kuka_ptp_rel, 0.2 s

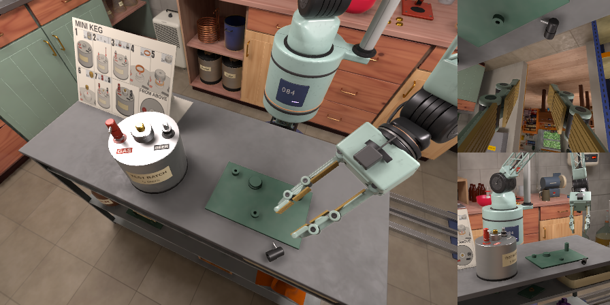R joints -31 40 130 74 -53 -8, 746 122 182, 66 -51 -56, 63 78 4, 51. Torso joints 153. Camera 960 50 671, -53 -22 -82, -40 92 1

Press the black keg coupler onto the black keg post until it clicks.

PTP_REL {A1 -1.77, A2 4.78, A3 -3.82, A4 3.31, A5 -1.81, A6 -0.06}
